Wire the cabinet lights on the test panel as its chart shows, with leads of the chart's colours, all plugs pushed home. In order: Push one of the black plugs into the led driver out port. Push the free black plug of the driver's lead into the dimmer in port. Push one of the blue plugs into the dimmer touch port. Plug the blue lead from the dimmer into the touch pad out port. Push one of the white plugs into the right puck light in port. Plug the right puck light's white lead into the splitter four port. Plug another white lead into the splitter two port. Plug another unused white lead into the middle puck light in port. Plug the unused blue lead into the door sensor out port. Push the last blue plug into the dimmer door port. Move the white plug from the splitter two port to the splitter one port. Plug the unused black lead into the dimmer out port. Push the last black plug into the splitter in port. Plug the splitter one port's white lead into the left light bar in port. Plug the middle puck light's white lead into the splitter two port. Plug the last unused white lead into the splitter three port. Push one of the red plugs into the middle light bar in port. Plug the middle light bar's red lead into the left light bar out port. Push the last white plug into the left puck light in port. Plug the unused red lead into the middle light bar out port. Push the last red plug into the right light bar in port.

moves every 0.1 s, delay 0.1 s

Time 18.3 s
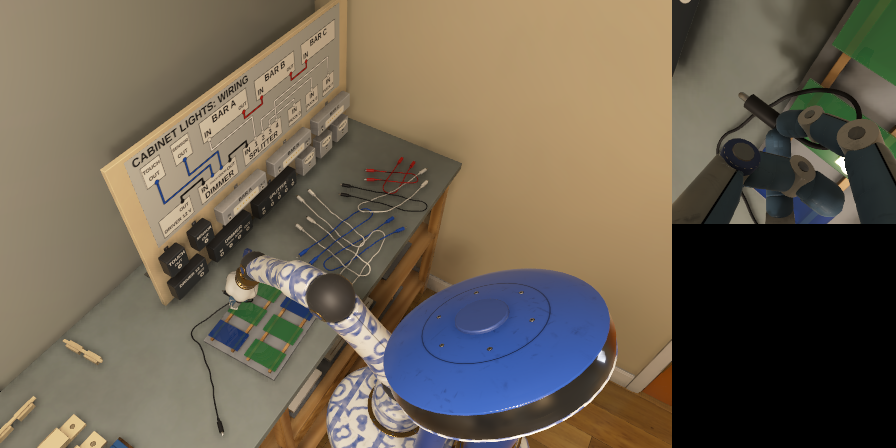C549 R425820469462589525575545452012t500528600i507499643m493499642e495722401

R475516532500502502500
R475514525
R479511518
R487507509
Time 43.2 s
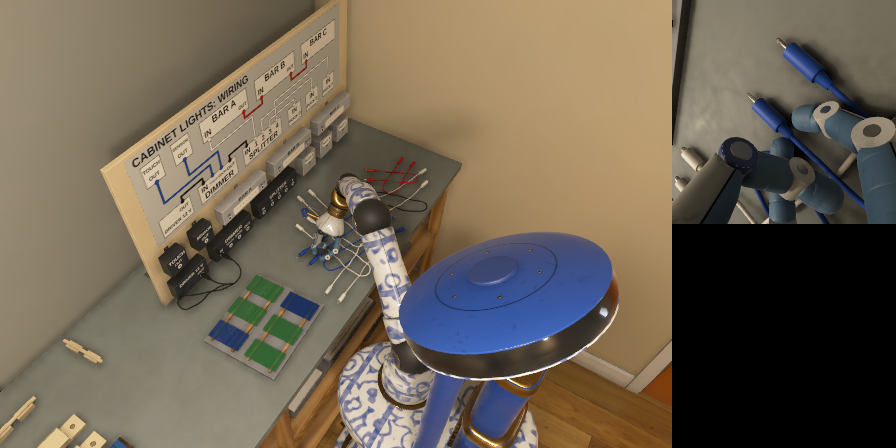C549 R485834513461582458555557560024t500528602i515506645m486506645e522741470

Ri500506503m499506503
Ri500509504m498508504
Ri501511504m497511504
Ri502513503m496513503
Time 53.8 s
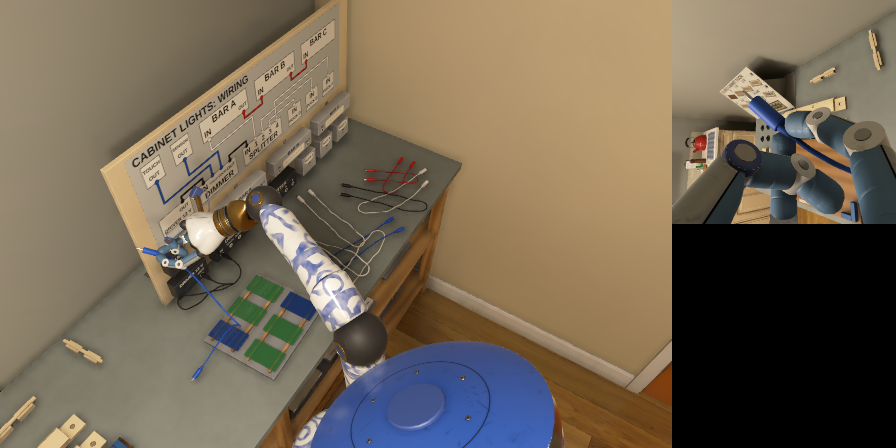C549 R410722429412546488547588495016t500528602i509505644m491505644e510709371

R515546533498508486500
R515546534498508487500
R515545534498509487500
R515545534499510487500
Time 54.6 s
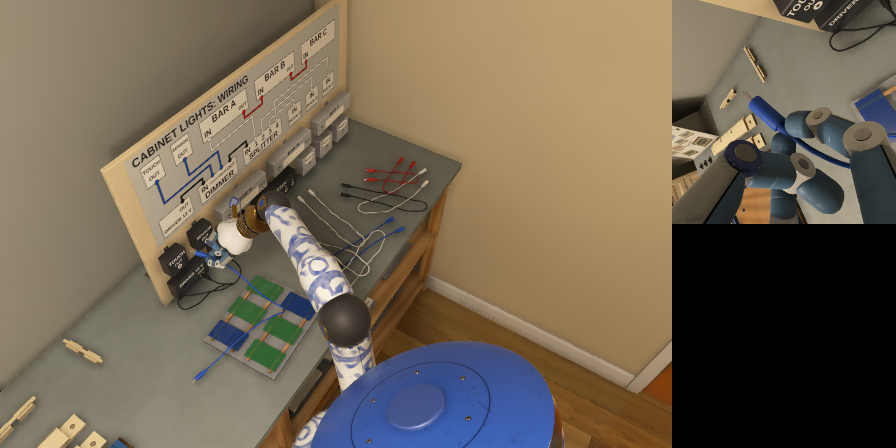C549 R424762459433574506571566474016t500528602i509505644m491505644e503712383

R512546535501511489500
R512546535501511490500
R511546535501512491500
R510546536502511492500
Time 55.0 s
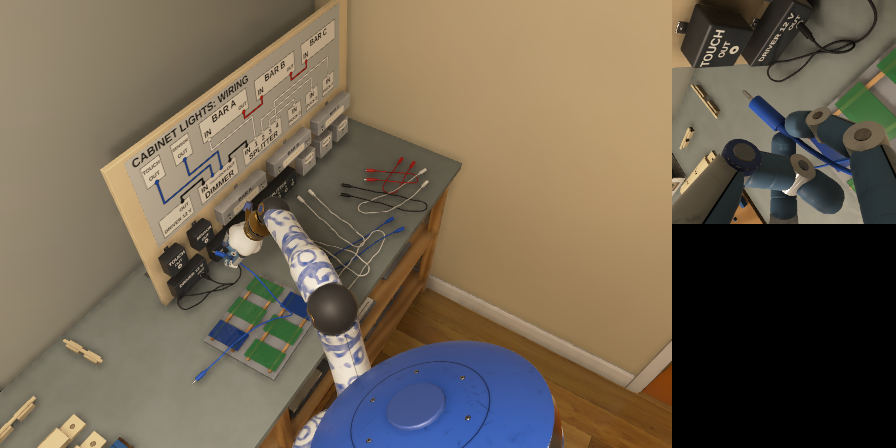C549 R430782474446583515574555462016t500528602i509505644m491505644e496716391

R509546536502510492500
R507546537502509493500
R506546537502508494500
R503546537502507496500
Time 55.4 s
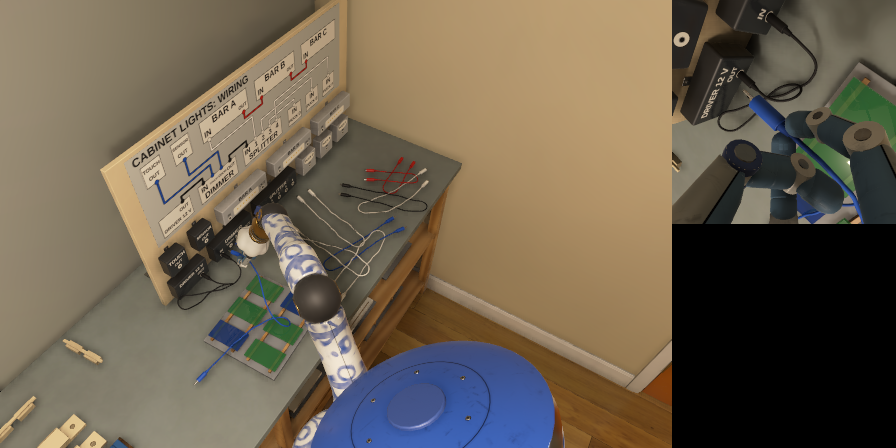C549 R434802490457588523574548454016t500528602i509505644m491505644e488724403

R501545537502505498500
R497540534
R493534529
R489527523
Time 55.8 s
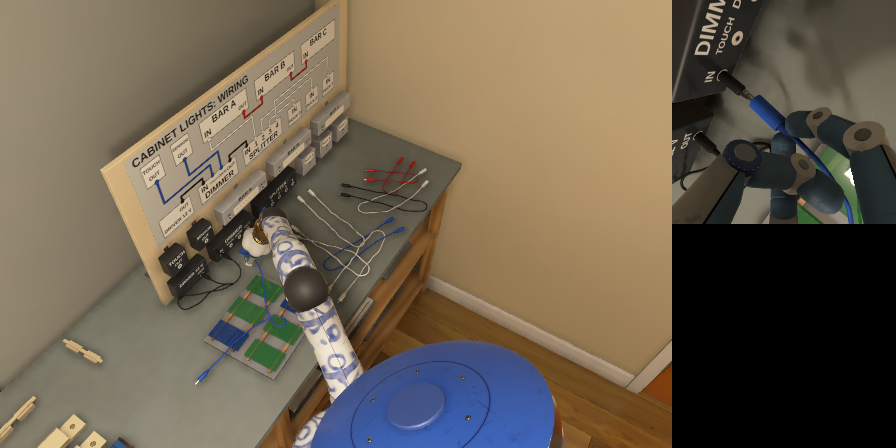C549 R434818503461588525574547451016t500528602i509505644m491505644e484734413

R487519517
R490510509
hold
hold
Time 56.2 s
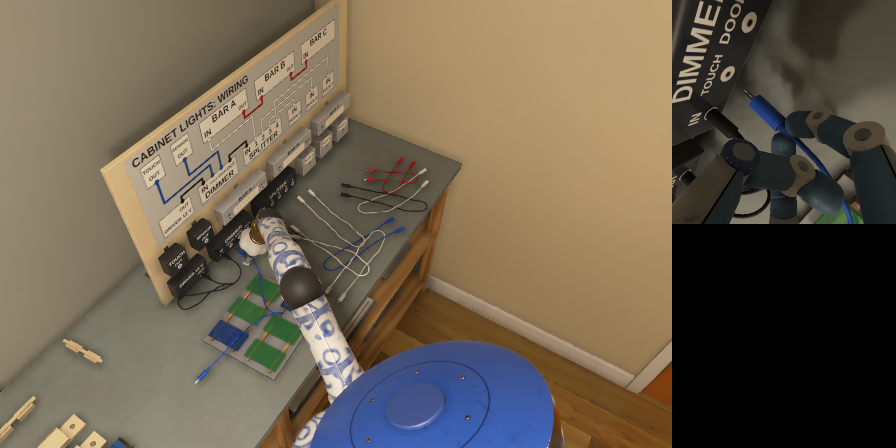C549 R430826509460588526573547451016t500528602i509505645m491505644e480744420

hold
R500499500
hold
R500499500
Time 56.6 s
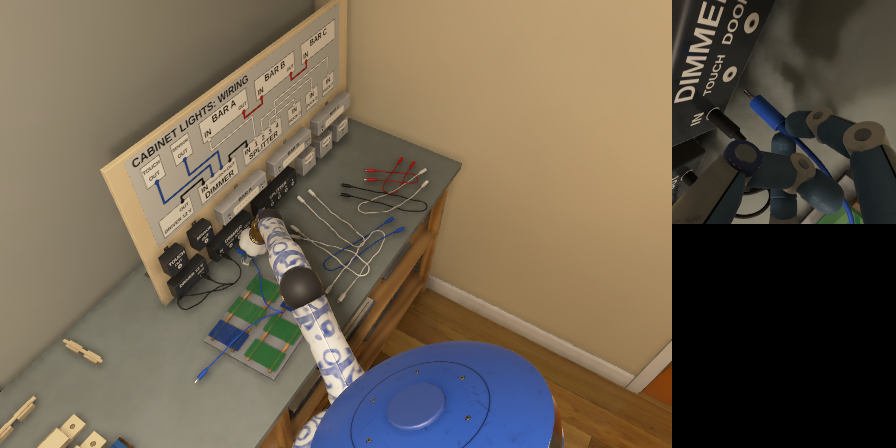C549 R430825509460588526573548451016t500528602i509505645m491505644e480743420

R500499500
hold
R500499500
hold
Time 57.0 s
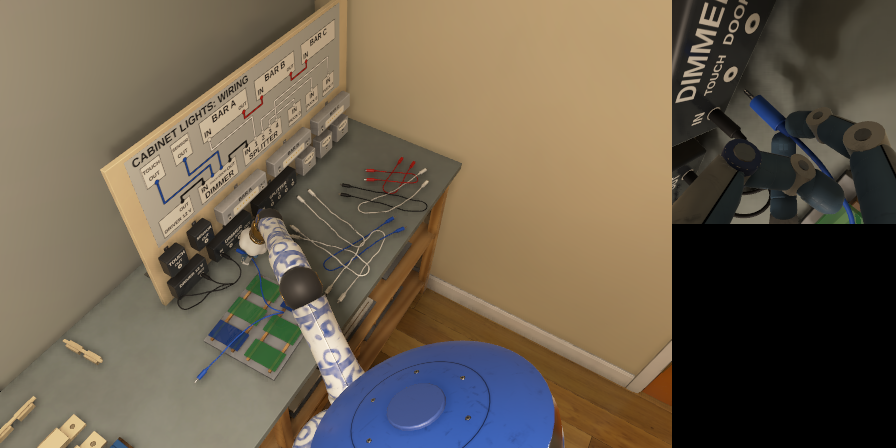C549 R430825509460588526573548451016t500528602i509505645m491505644e480743420

hold
R498501502502499503500
R497503504504499505500
R498503506504499505500
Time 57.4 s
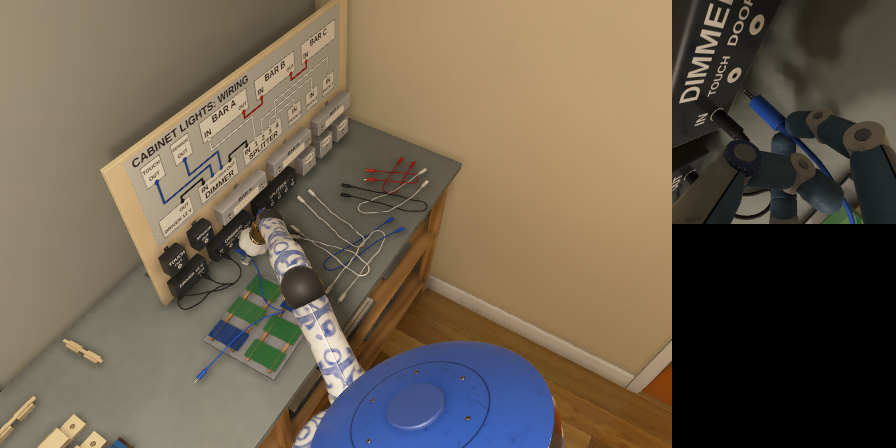C549 R429826510457586528572552453016t500528602i509505645m491505644e482743420

R496502505503500504500
R496501504
R496500502
R495500503
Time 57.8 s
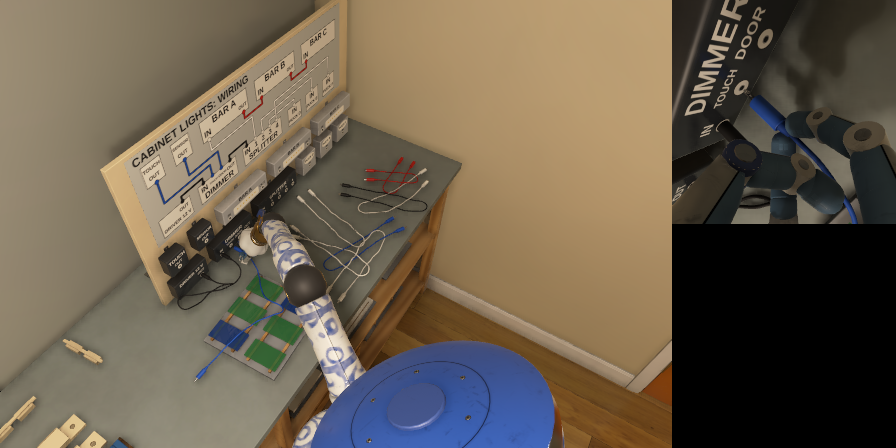C549 R427826511454583530570555455016t500528602i509505645m491505644e482744421

R495500503
R497500502
hold
hold
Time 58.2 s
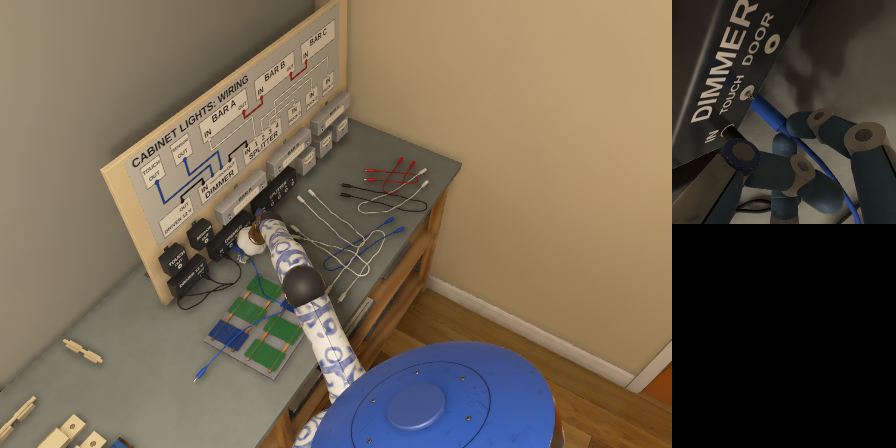C549 R426826512454584530570555455017t500528602i509506645m491506644e482745422

hold
R496498503
R493497505
R490497506
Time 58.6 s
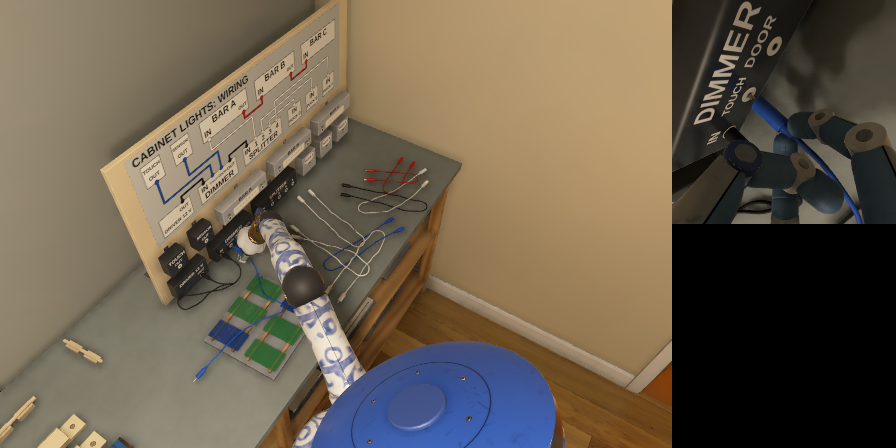C549 R425826513454584530570555455018t500528602i509507645m491507645e481745422

R489498506
R488498506
R488499506
R490498505
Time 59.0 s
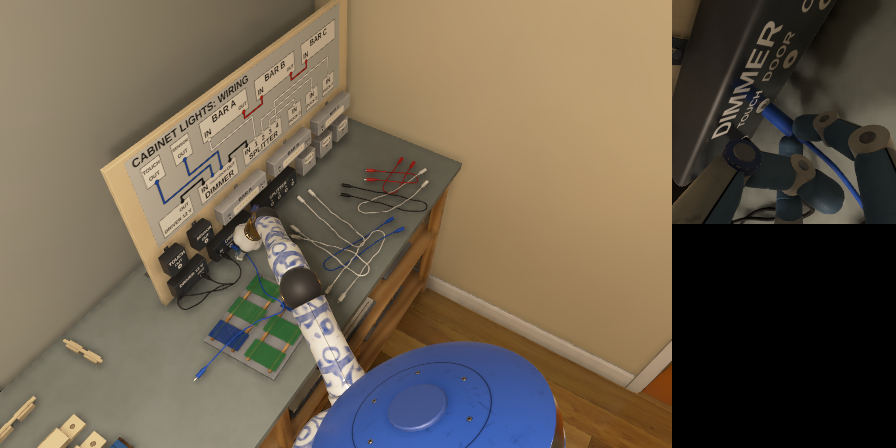C549 R422824515454584530570555454022t500528602i509512645m491512645e479749424

Ri489492494m511492494
Ri490491494m511491494
hold
Rt500500499i505503500m495503500
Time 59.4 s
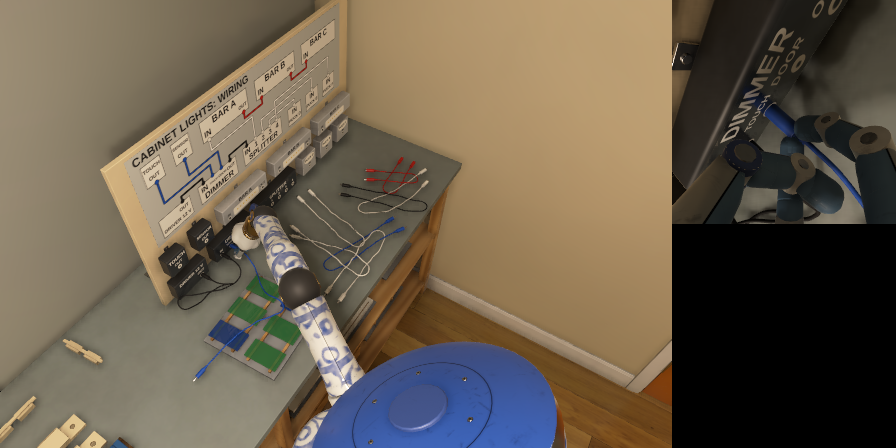C549 R422824515454584530570554454023t500528602i508512645m491512645e479750424

Rt500500498i508505499m492505499
hold
R497502501500499501500i509503499m491503499
R500500500i505501500m498500500
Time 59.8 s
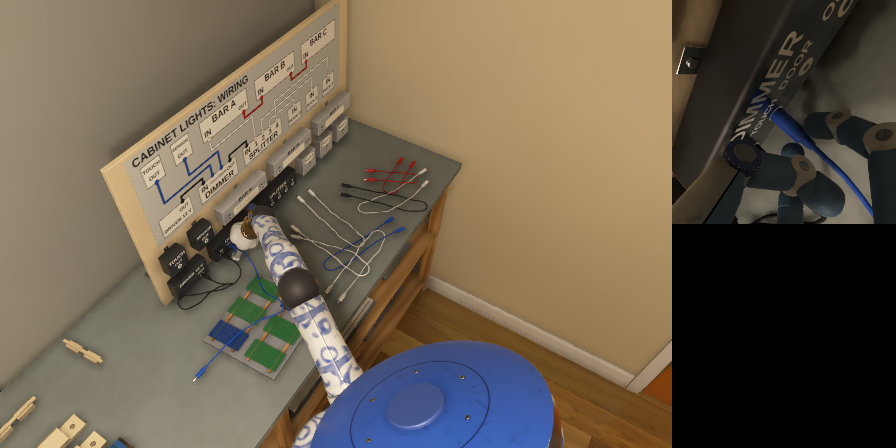C549 R420825516454583530570555455034t500528600i516517644m484517644e478751424

Rt500500501i500498501m501497501
Rt500500502i498495502m502495502
Ri497494502m501494502
Ri499494501
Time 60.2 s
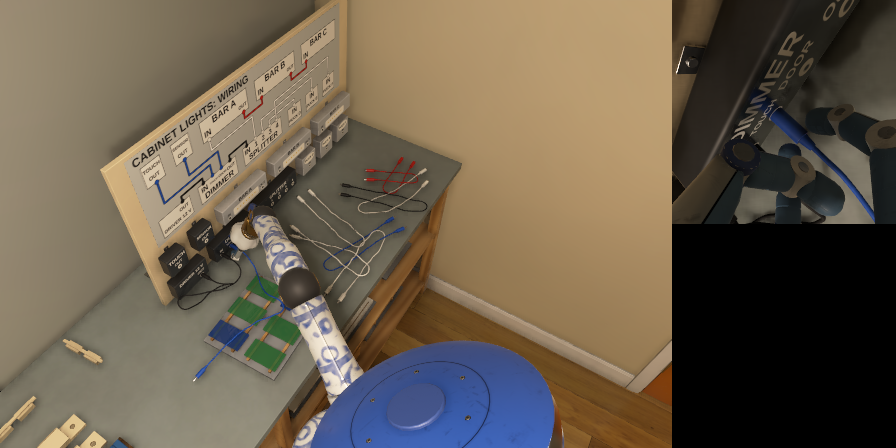C549 R420825516453583530570555455032t500528602i517514646m483513646e479751424

Rm500497501
hold
hold
R509489492
R517477483
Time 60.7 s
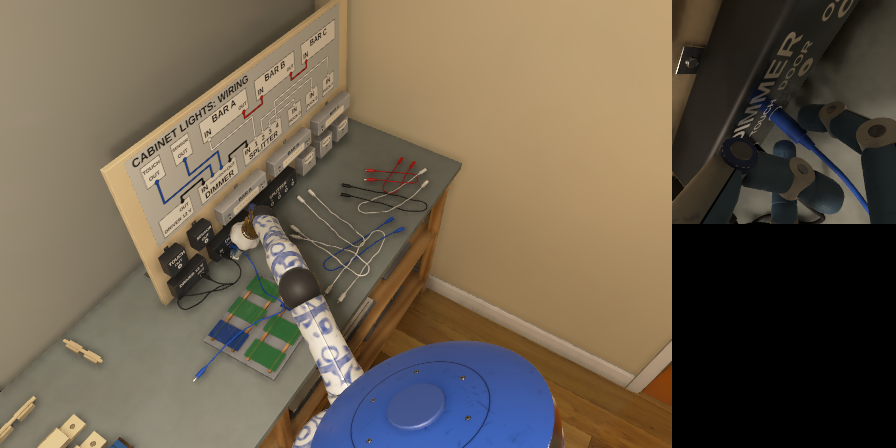C549 R421824516453583530570555455029t500528602i517510646m483510647e480748423

R523468470500499499500
R522467461499497498500
R516470455499492496500
R511475453499486494500
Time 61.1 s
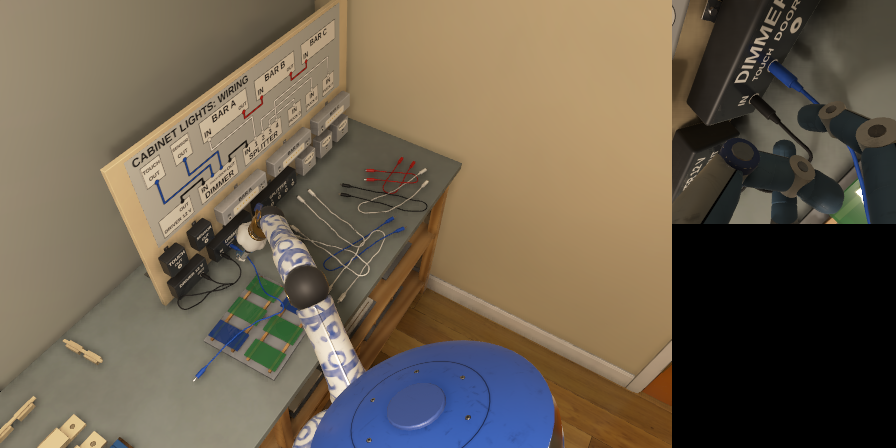C549 R429811502453584529572555457029t500528602i517510646m483510647e486731410

R504481452498478492500
R500485450497472492500
R496489449497468492500
R493492449497465493500
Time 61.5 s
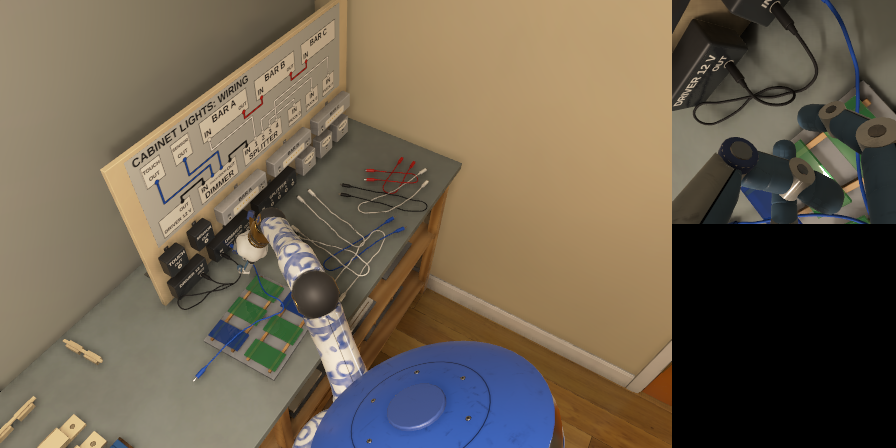C549 R431804484455588515585548479029t500528602i517510646m483510647e490724403

R490496451496464496500
R489499453495463498500
R488502453495463501500
R486506453494463503500
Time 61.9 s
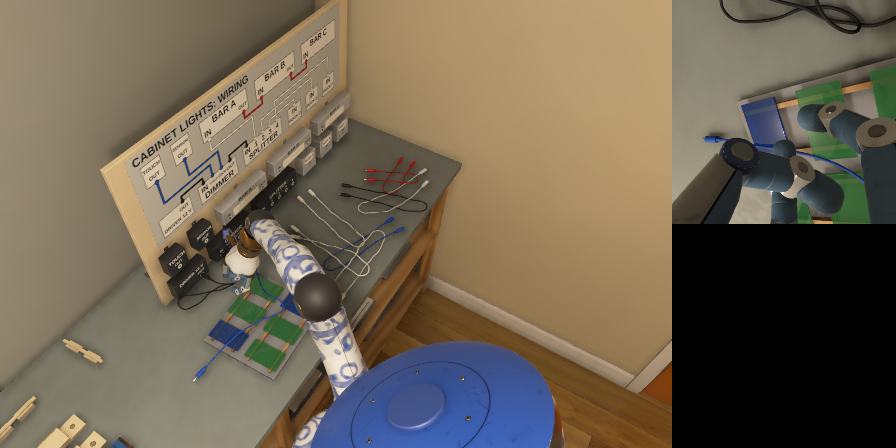C549 R426802460460591487586542528029t500528602i517510646m483510647e490723401

R485510454494465505500
R484513455494467507500
R485516458494473508500
R486519462495479507500
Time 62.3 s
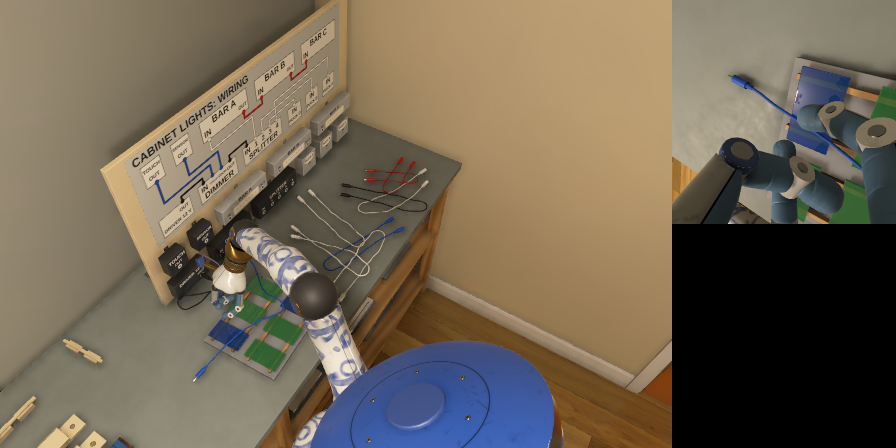C549 R420807440466586462560551561029t500528602i517510646m483510647e487725403

R486524466496487505500e494507506
R487528471498493503500
R492529480499497501500
R496527488
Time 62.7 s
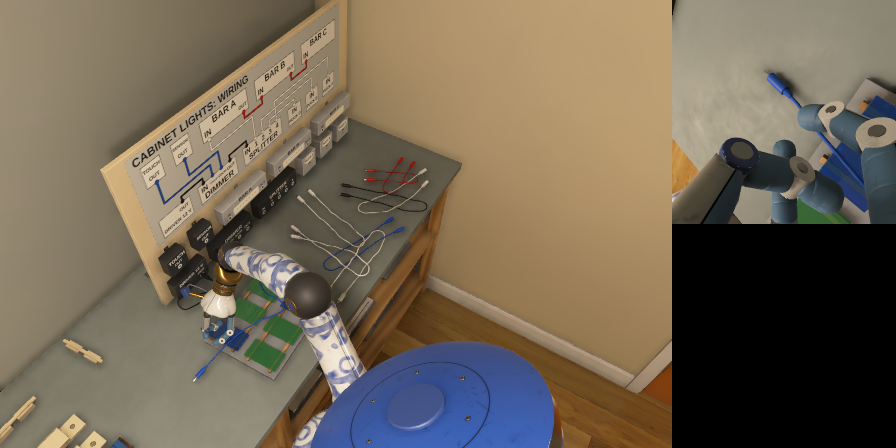C549 R415816428468582453546557568029t500528602i517510646m483510647e485727405

R498517495
hold
hold
hold
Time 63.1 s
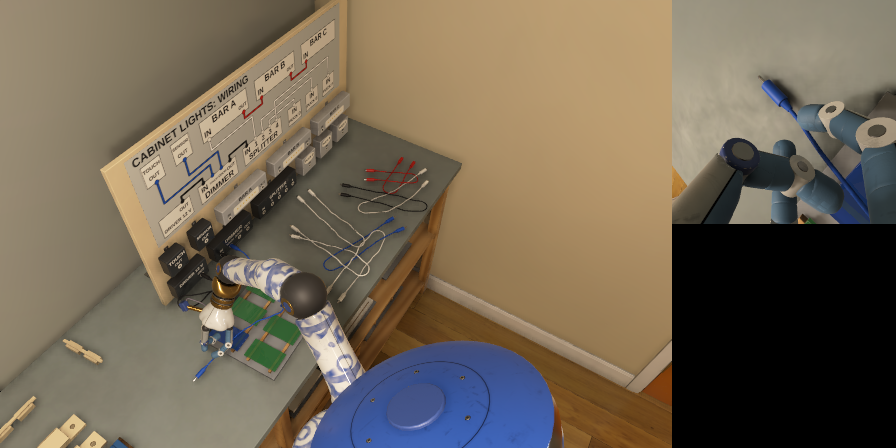C549 R413823424468582452546557568029t500528602i517510646m483510647e483729406

R498505495500504500500
R496510490500508500500
R495513488500507500500
R495514489
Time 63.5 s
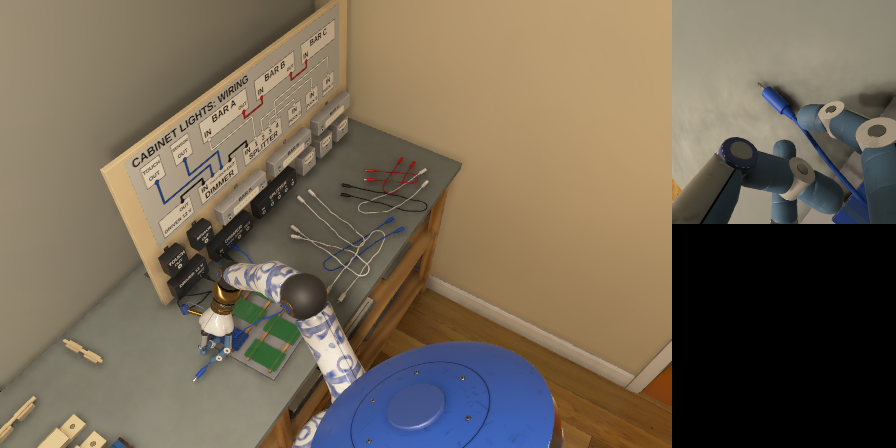C549 R412827421465582455551557564029t500528602i517510646m483510647e483728405

R496514492500501500500
R498512495
R499510498
R500508499
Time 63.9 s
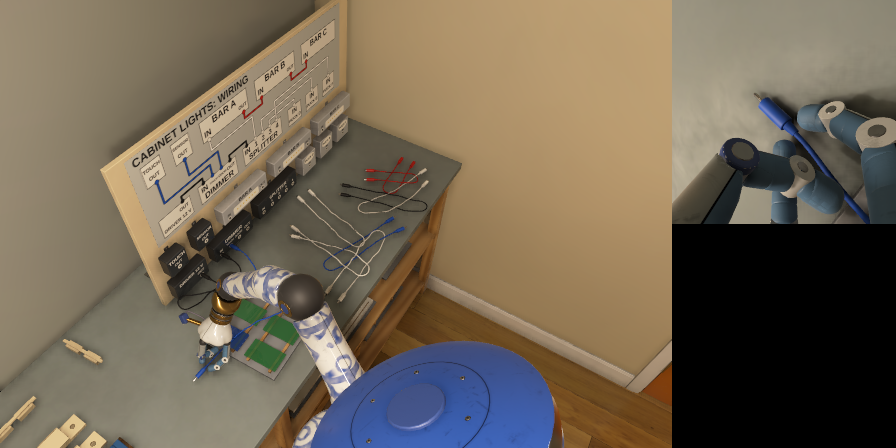C549 R411832419464582455551558564029t500528602i517510646m483510647e481730406

R500505500
Ri500501501
Ri500503502m499503501
Ri500504503m499505502
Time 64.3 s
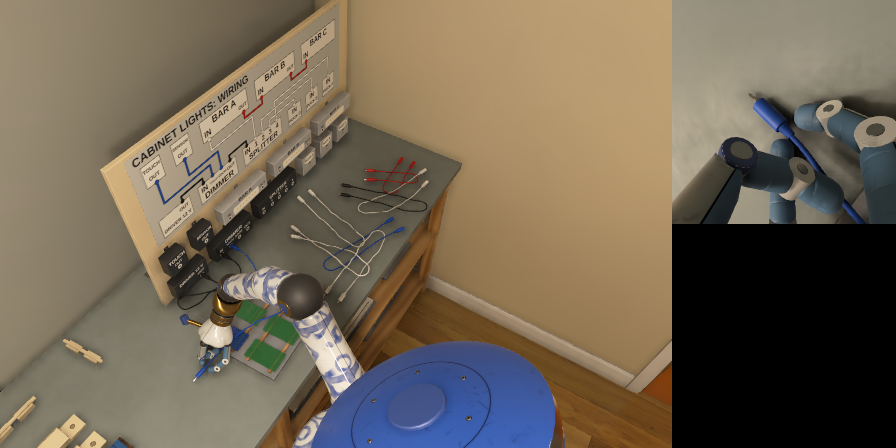C549 R411833419464582455551558564027t500528602i516508646m484508646e481730406

Ri491498500m509498500
Ri483493490m516493492
Ri484494490m515494492
Ri488495491
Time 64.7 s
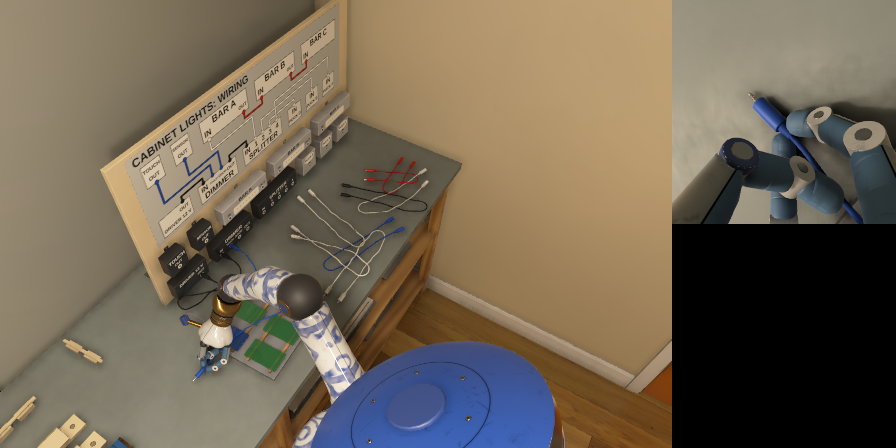C549 R410834419464582455552557564015t500528602i508503643m491503644e481731406

Ri489498494m509499496
Ri489499495m509500497
Rt500500499
Rt500500498i490499495
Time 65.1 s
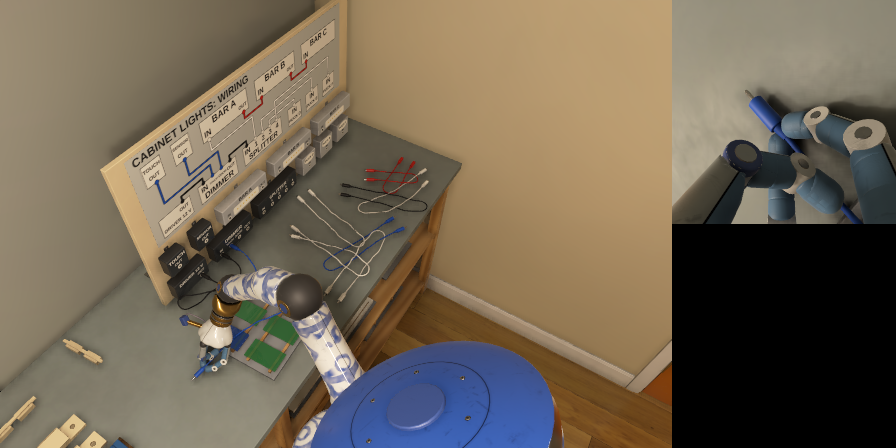C549 R410834419464582455551557564015t500528602i508503642m490503644e481731406

hold
hold
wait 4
R500500499
hold
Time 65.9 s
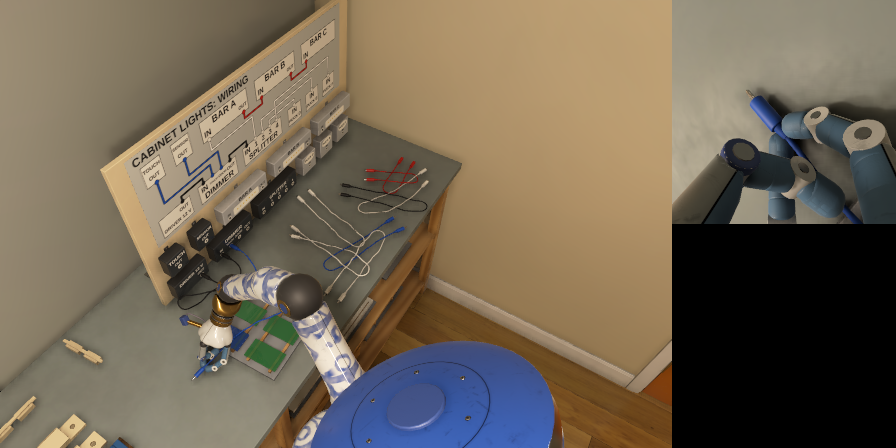C549 R410834419464582455551557564015t500528600i508503643m490503644e481731406

R500500500
hold
hold
R500485501
R501470503
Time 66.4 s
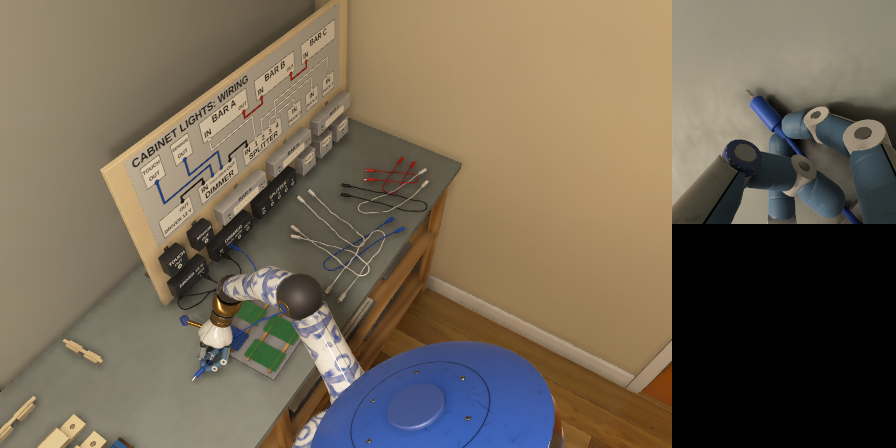C549 R410832419464582455551558564015t500528600i508503643m490503644e482730405

R504460508501503499500
R505459512501507497500
R505463515502512494500
R505470517502518492500
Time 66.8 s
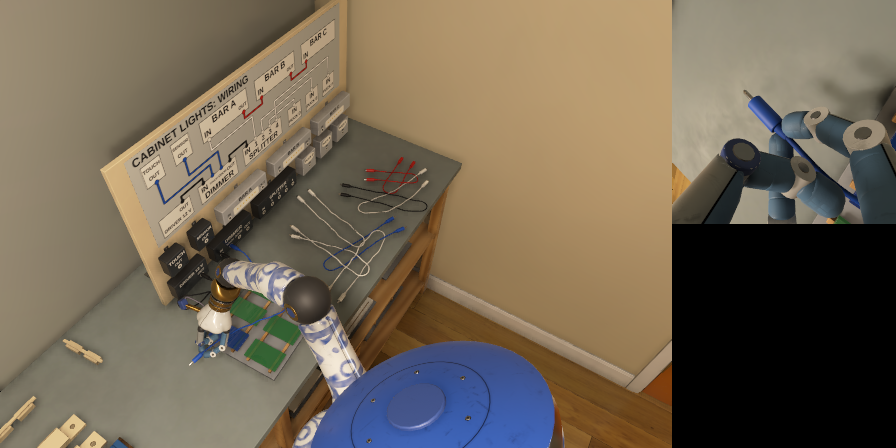C549 R412815424463584461560554559015t500528600i508503643m490503644e486723399

R505475518503523492500
R505478519503527492500
R504481519503529493500
R503485520504530494500
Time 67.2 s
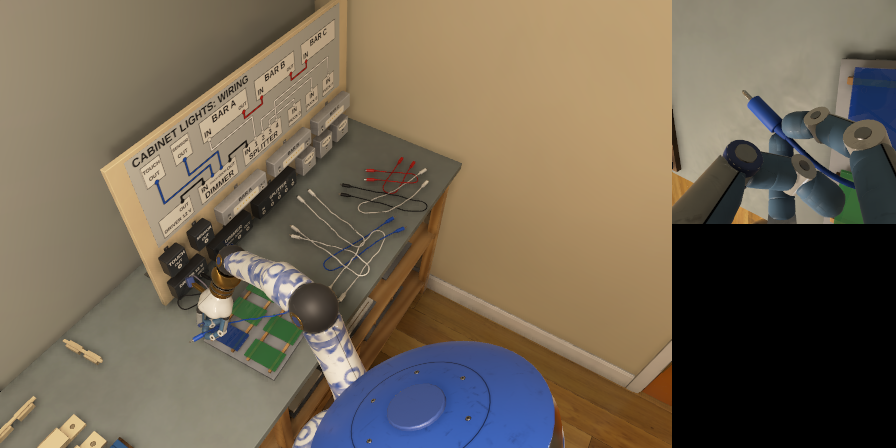C549 R414806432461590478584544533015t500528600i508503643m490503644e490718391

R503487520504531495500
R502488520503531497500
R501489521503531499500
R500491523503531501500
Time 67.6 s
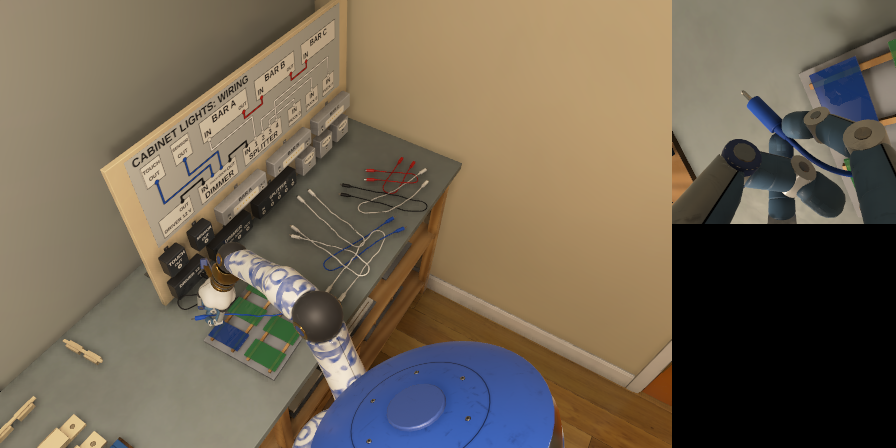C549 R415801442461592500592539494015t500528600i508503643m490503644e491716385

R498492525504530503500
R496494526503529504500
R493495527503525504500
R489496528502520504500
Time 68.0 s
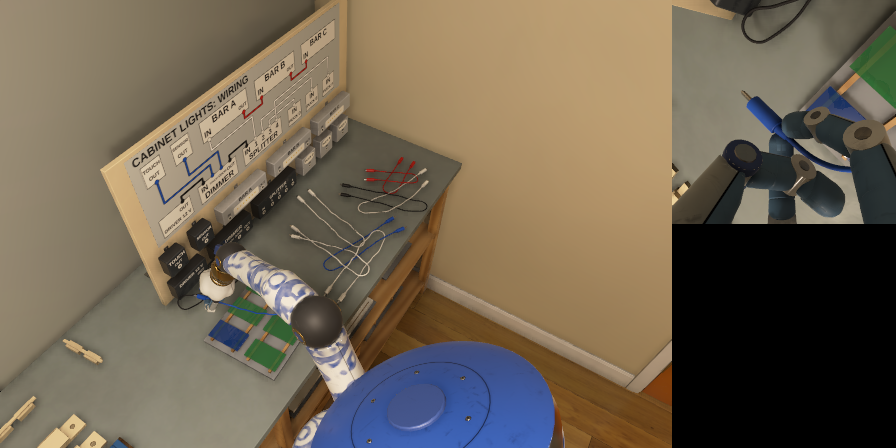C549 R414798452460590518582544463015t500528600i508503643m490503644e491715383

R484498531502512503500
R479500532501506501500
R477501527
R478501519501501501500
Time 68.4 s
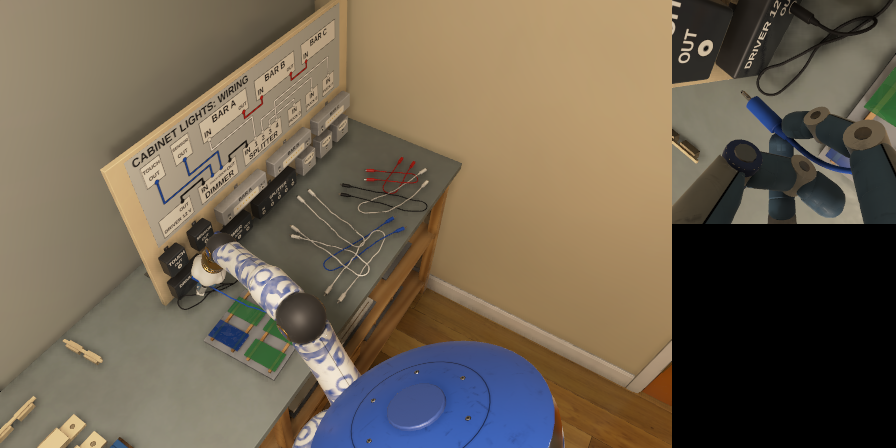C549 R406797466461589525574546451015t500528600i508503643m490503644e481722389

R487501510
hold
hold
hold
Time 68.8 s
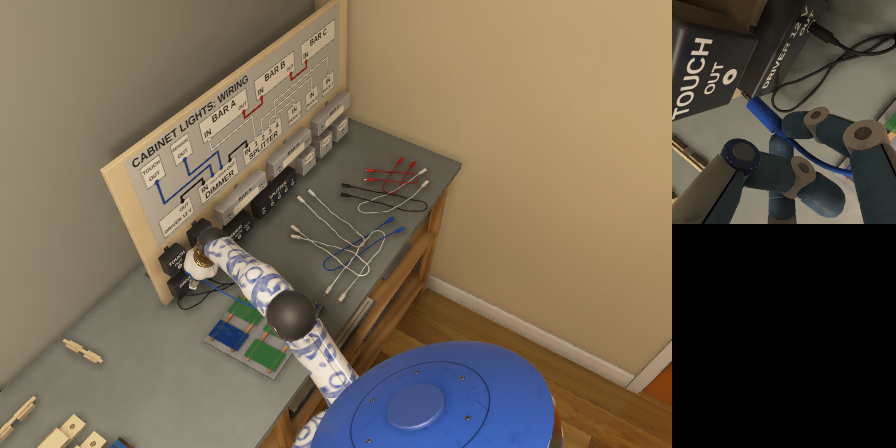C549 R403798469461588526573547451015t500528600i508503643m490503644e478724391

R499502502503499504500
R498504504505498508500
R498504505505499508500
R498503505504499506500
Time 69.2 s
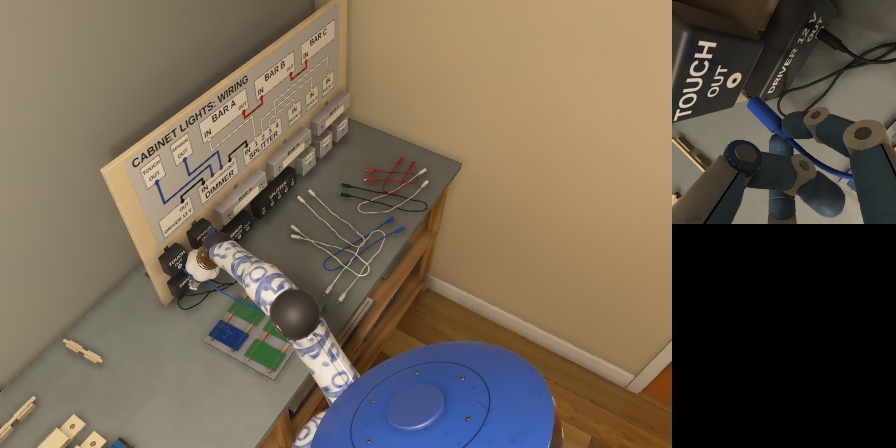C549 R402799470454584530570555454015t500528600i508503643m490503644e480723391

R497502503
R496500503
R495500503
R495500503
